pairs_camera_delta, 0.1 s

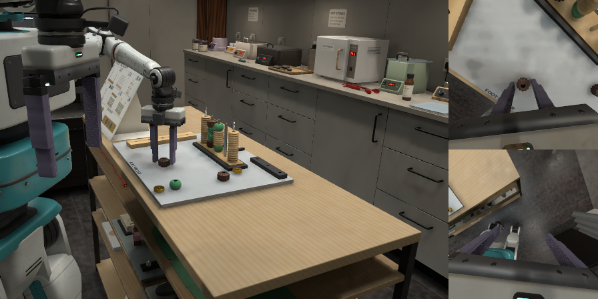R -237 5 643, -3 95 32, -18 31 -93, 128. L -192 30 1302, -3 95 32, 97 11 -23, 46. Base. Camera 493, 3 -95 -32

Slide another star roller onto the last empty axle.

R: position x=+0 y=+0 z=+0 | L: position x=+0 y=+6 z=+2 rotation rx=+0.0 ry=+0.1 rz=-0.1 | base forward=+0 left=+0 turn_left=+0.0
